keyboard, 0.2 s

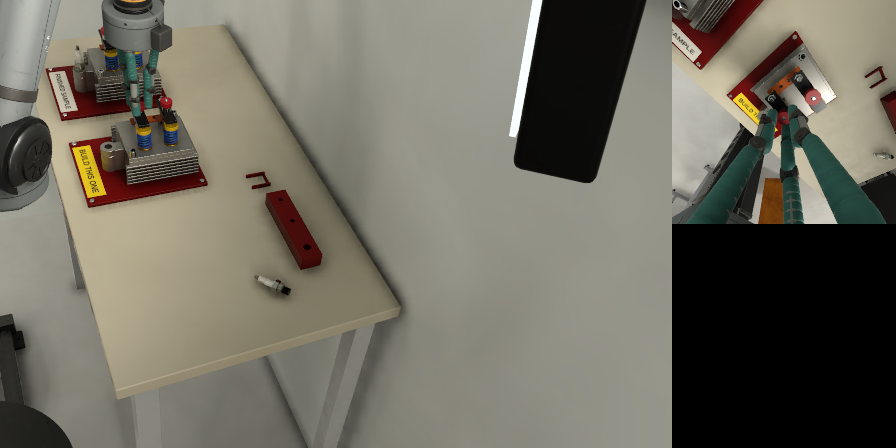R -250 808 1080, 0 100 0, 87 0 49, 20. Base. Camera 1808, 10 70 71, 99 -15 0

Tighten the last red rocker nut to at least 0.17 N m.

> d1 e12 x9
